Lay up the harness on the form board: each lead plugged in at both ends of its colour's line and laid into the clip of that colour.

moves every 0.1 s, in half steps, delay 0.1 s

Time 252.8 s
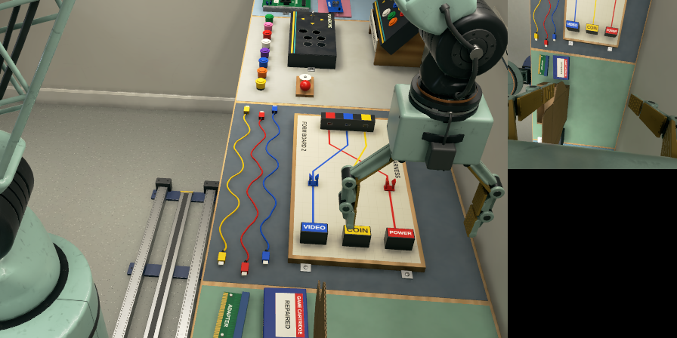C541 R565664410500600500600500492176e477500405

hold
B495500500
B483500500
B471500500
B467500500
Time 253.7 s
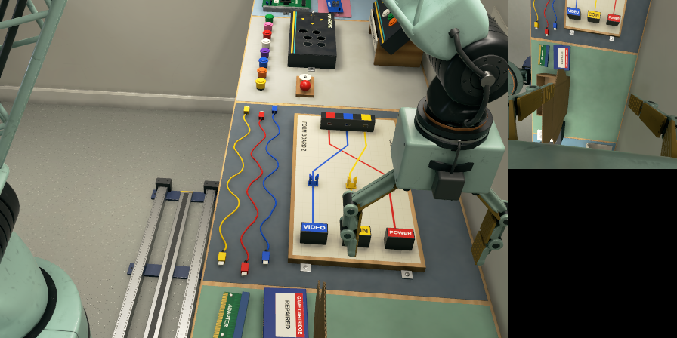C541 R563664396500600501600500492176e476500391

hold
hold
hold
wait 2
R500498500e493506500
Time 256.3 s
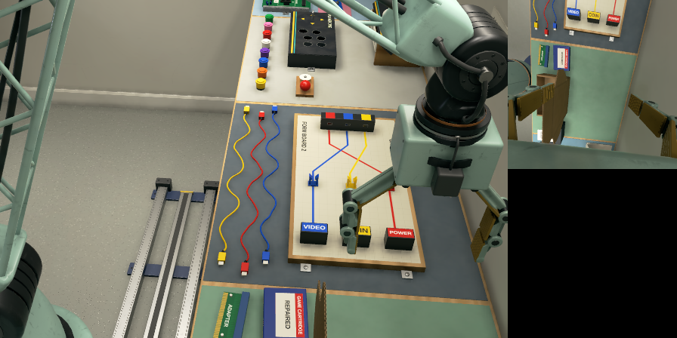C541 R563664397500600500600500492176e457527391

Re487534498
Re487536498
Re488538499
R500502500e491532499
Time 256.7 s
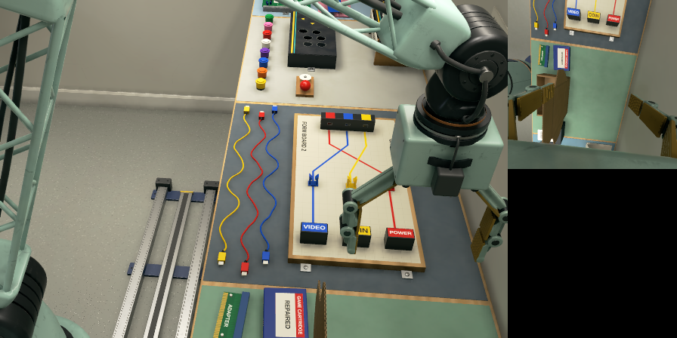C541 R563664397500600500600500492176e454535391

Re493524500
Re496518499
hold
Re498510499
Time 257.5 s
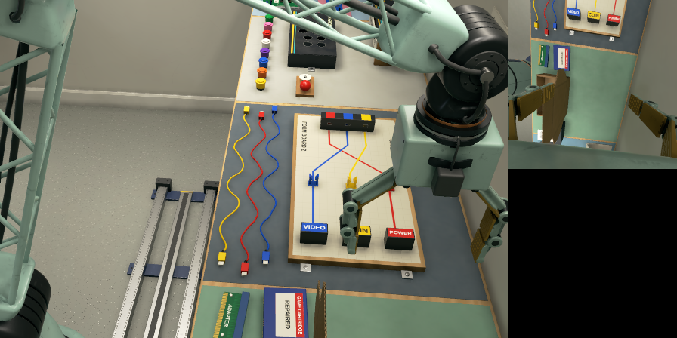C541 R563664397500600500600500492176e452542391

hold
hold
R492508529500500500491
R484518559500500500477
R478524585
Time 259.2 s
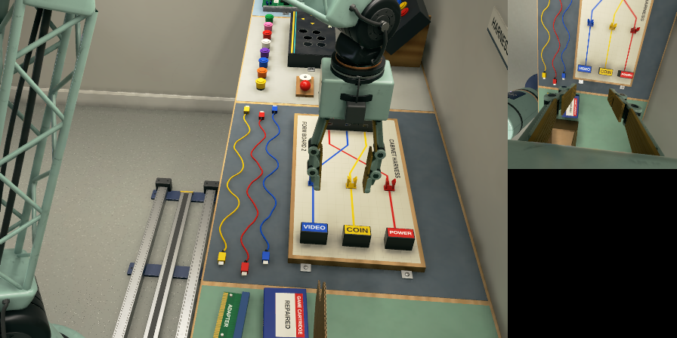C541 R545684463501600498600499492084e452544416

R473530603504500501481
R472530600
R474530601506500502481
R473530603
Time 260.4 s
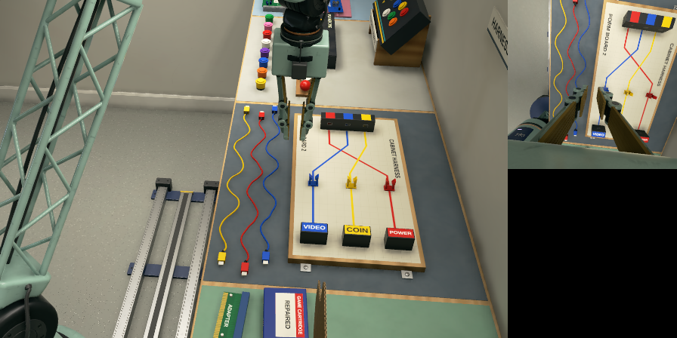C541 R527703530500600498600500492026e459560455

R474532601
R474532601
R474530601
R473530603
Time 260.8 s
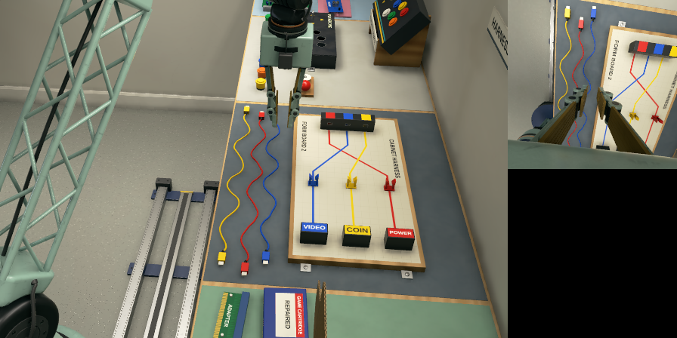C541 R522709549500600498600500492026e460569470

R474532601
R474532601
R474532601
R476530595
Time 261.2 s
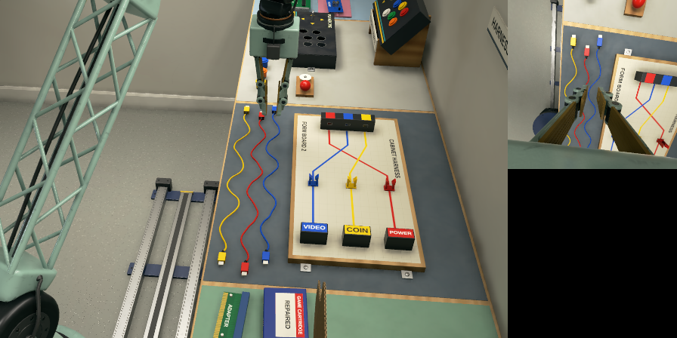C541 R515716574500600498600500492026e460580485

R480530586
R483526571
R487520554
R494510530
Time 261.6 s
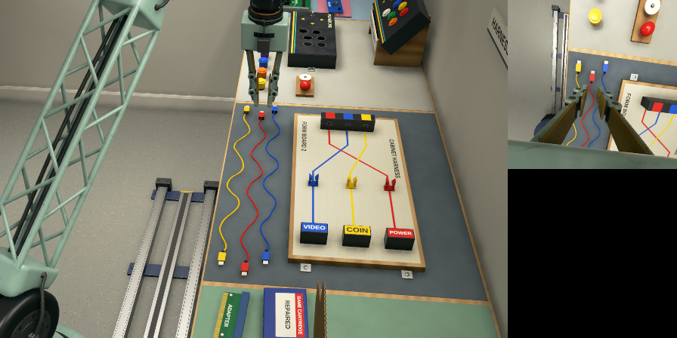C541 R510723593500600498600500492026e459592498

hold
R503500499
hold
R500506500
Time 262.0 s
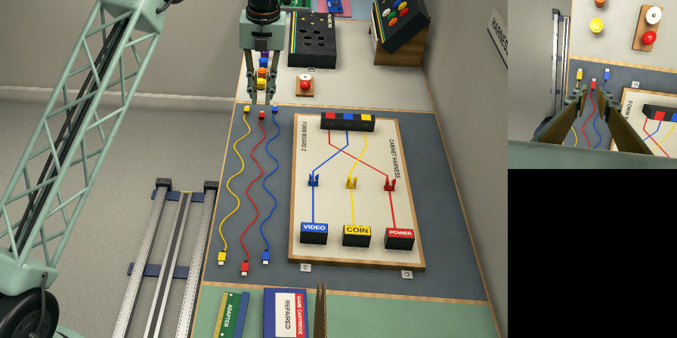C541 R509724597500600499600500492026e459594500

R502528497500498500500
R503552495
R505558496500498500500
R502546497
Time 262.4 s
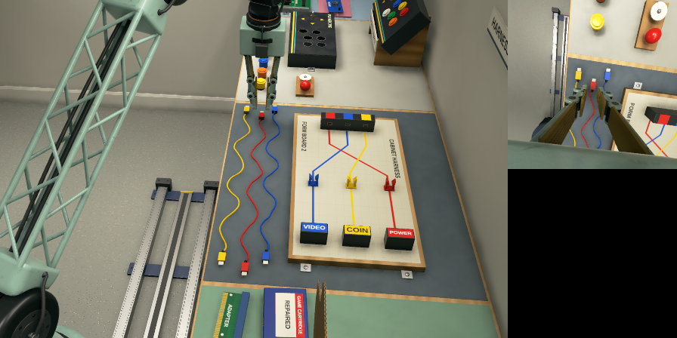C541 R509730596500600499600500493026e460596501

R501532498
R500520500
R500510500
hold
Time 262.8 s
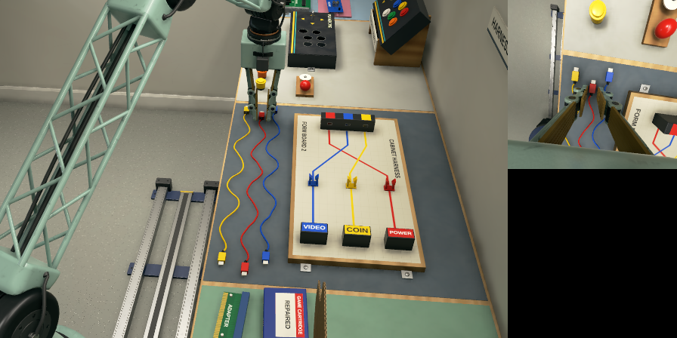C541 R510738596500600500600500493025e461599503

hold
R500500500500500500474
hold
hold
hold
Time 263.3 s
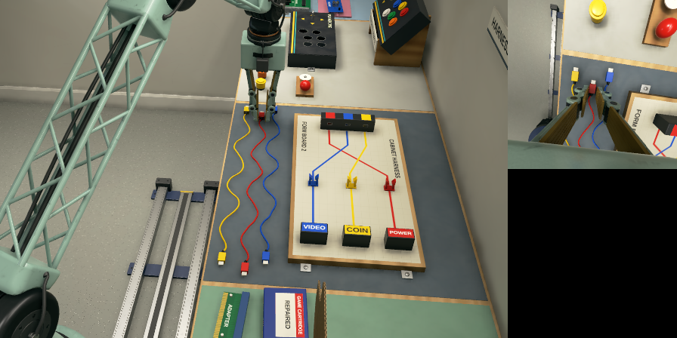C541 R510738596500600500600500493015e461599503

hold
hold
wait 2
R499468497
R501434491
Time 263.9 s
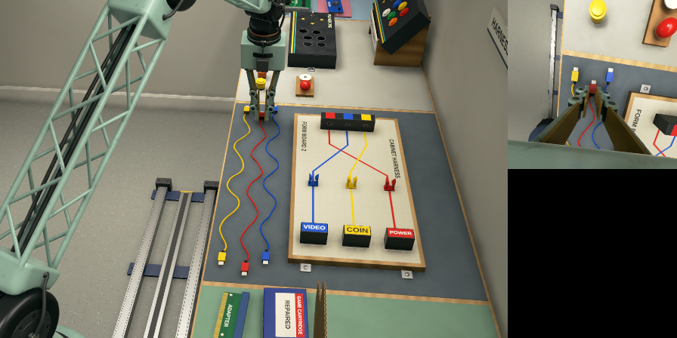C541 R510738596500600500600500493014e461599503

R514410480
R532414468
R553432451
R571454442499502502500
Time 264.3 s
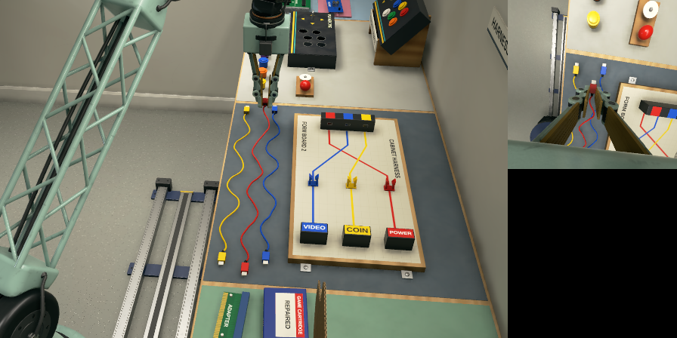C541 R513722591501600500600500493014e460590496

R584478439
R589492438
R592504440
R595512444
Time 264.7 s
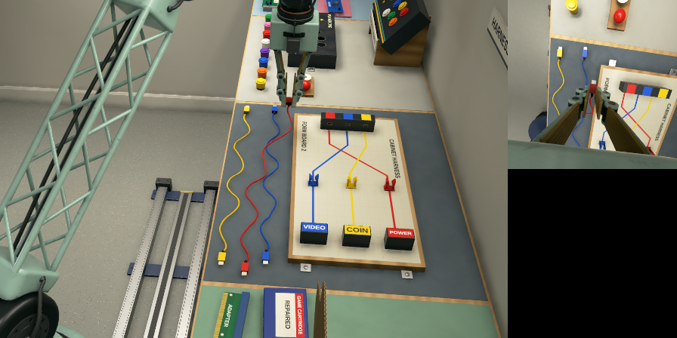C541 R530715578499600501600501492014e469587487

R593522450
R587532458
R567544473
R543554491
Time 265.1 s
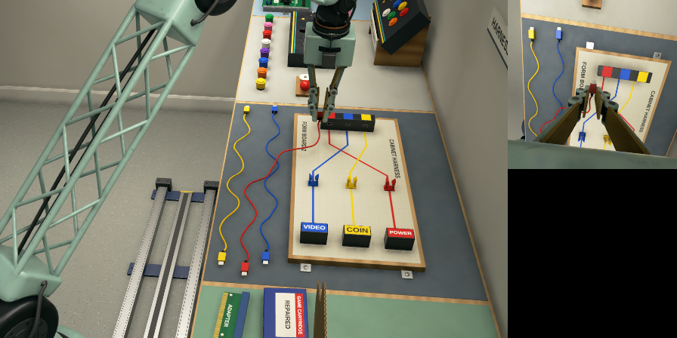C541 R550719567498600500600502492014e481591483

R519548508
R506534516
R500516514
hold
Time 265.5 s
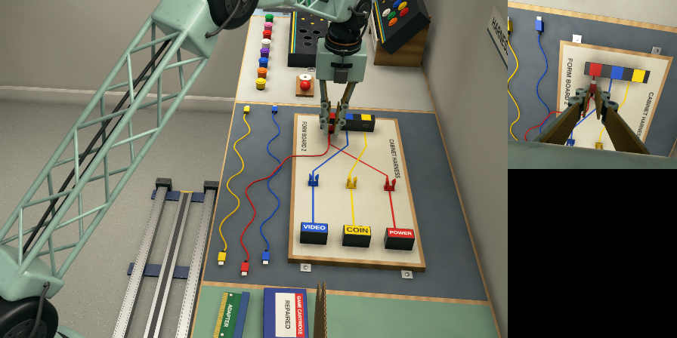C541 R556729567499600500600501492014e486598486

hold
hold
R498500506
R499500512
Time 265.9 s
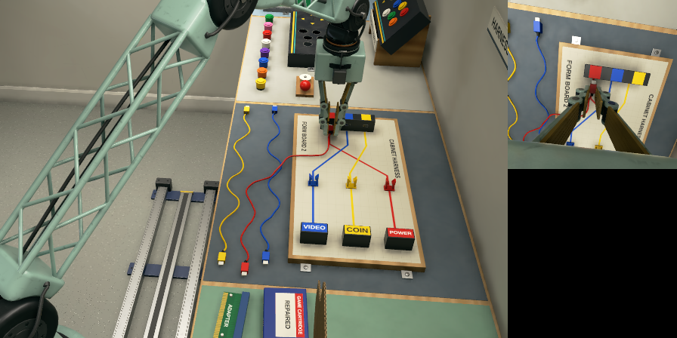C541 R556730568500600500600500492014e485598486

R501500516
R501502516
R501500516
R502500518
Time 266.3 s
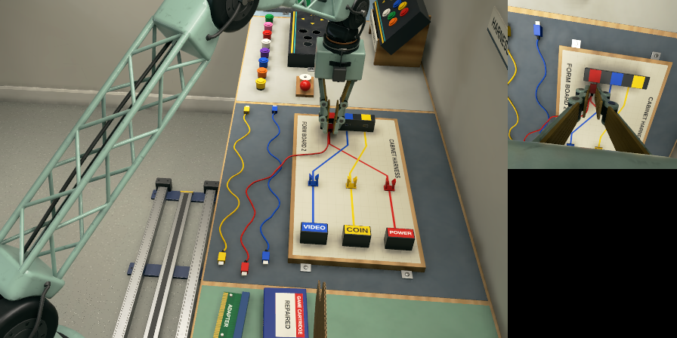C541 R556730570499600499600500492014e486601488

R502500521
R502502521
R503500517
hold
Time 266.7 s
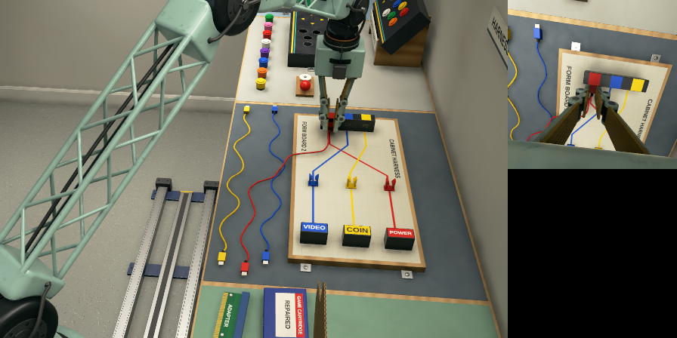C541 R557729572499600498600501492014e486603490

hold
R502502504
R502502494
R500500493
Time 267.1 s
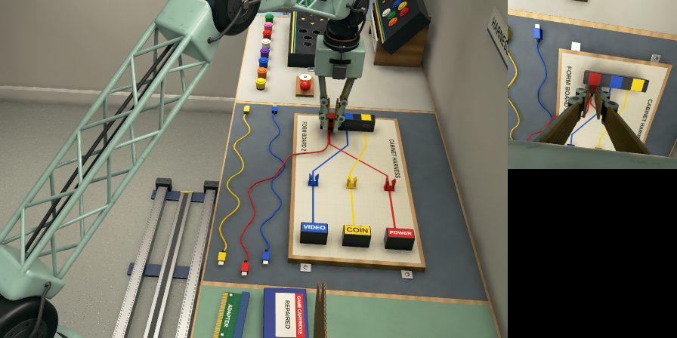C541 R557730572499600499600501492014e486602489

hold
hold
R500500500503500499500 B500500500
hold
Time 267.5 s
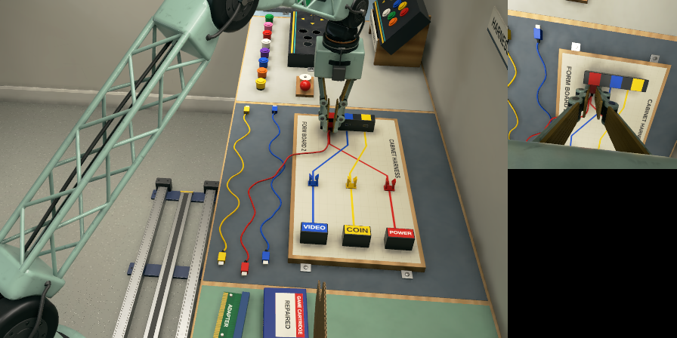C541 R556730572500600500600500492014e486601488

hold
hold
R500500500500500500511
hold
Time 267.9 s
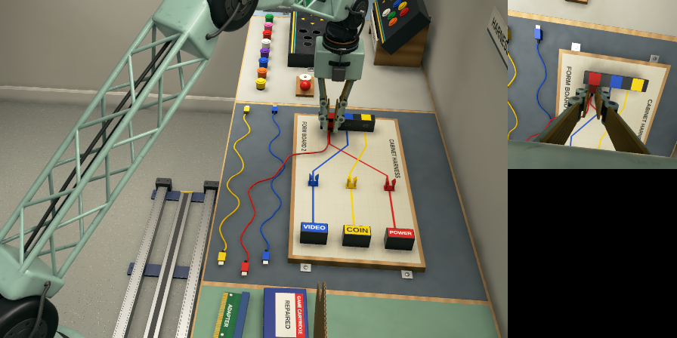C541 R556730572500600501600500492014e485600488

hold
hold
hold
hold
R497472493497500501500
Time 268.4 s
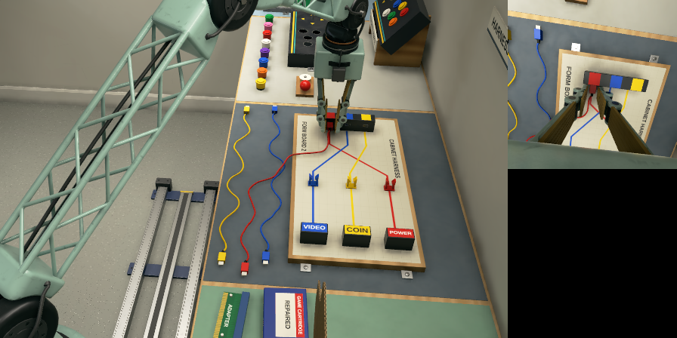C541 R557730572500600501600500492026e485600488

R494444481
R481438458
R467456431
R457476414
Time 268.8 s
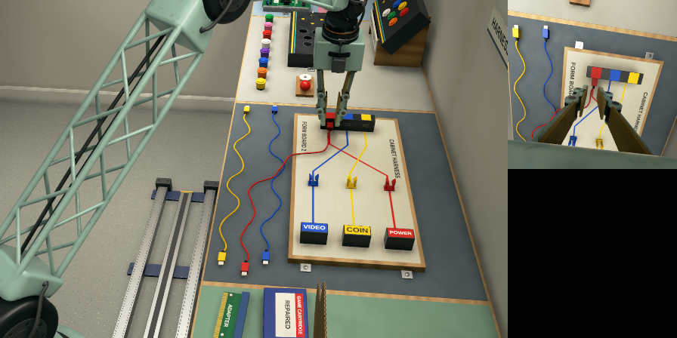C541 R555721567500600501600500492026e482593483

R456490409
R454500408
R453498407
R453496407
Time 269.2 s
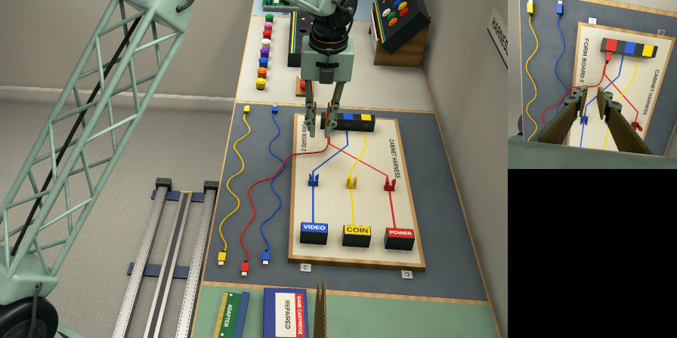C541 R545718548501600502600499492026e474576470

R456498406
R456500406
R456500406
R454498408
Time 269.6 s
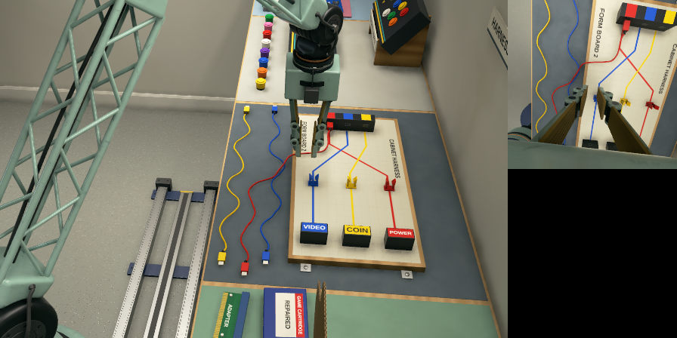C541 R536718530501600502600499492026e467564456

R454500408
R454502408
R454502408
R456502406
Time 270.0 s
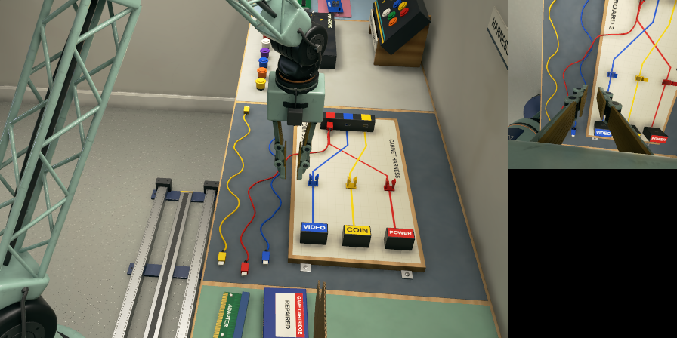C541 R524718506501600502600499492026e459555444

R456504406
R454506408
R454506408
R456506406
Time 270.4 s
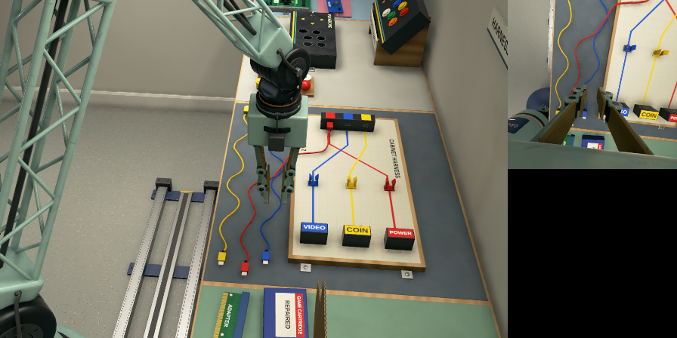C541 R514719486501600502600499492026e452548432

R456508409
R459514416
R463518423
R472520439
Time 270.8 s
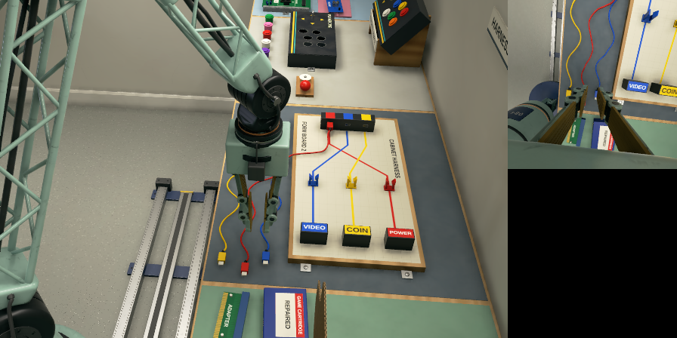C541 R504721466501600502600499492026e445543421

R479518454
R490512476
hold
R502500501
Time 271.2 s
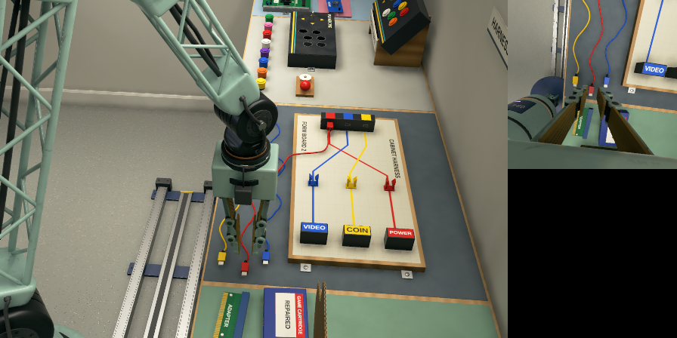C541 R499724455501600502600500492026e444542417

hold
R500504500
R498528499
R498552499
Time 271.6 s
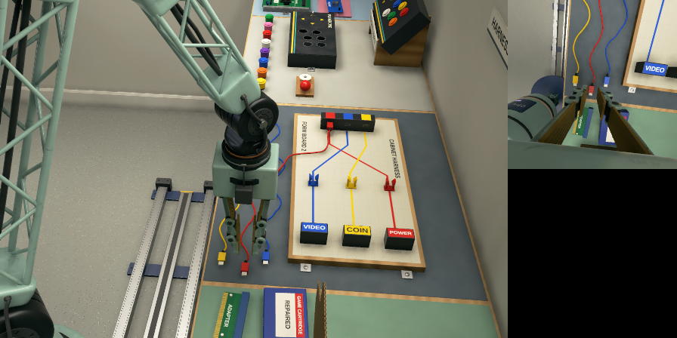C541 R499725455500600500600500492026e444542418

R499556502
R497544501
R500530500
R500520500
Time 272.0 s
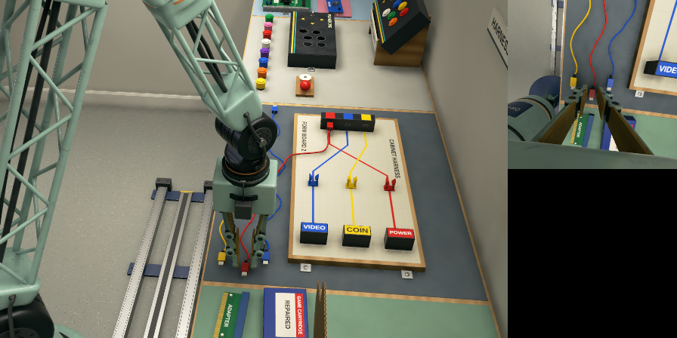C541 R499735455500600500600500492026e453547424

R500508500
hold
hold
R500500500500500500474
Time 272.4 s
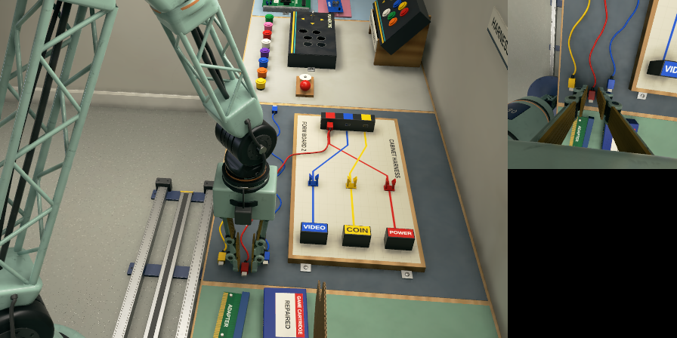C541 R499738455500600500600500492026e456548426

hold
hold
hold
hold
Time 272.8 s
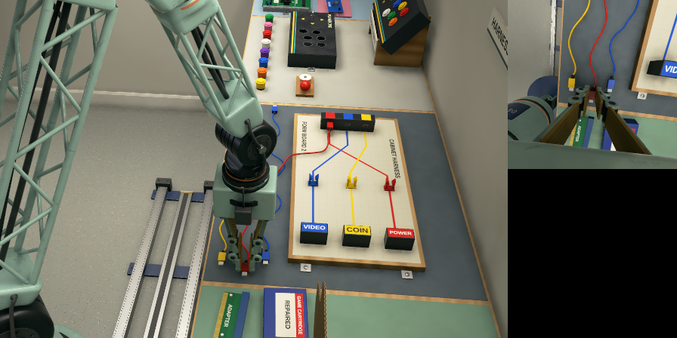C541 R499738455500600500600500492015e456548426

hold
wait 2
R499470504
R503438514
R508420530
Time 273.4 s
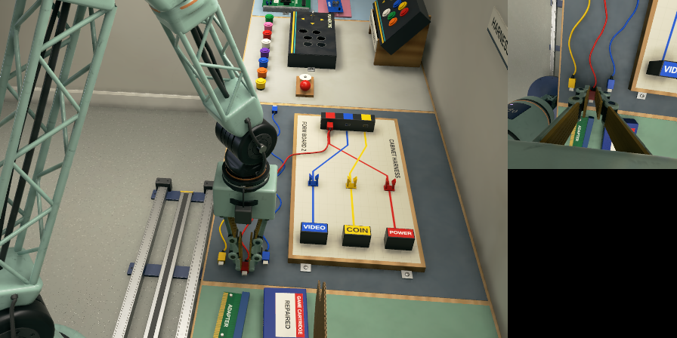C541 R499736456500600500600500492014e453547425

R521422551
R532440570
R542464587
R548486596
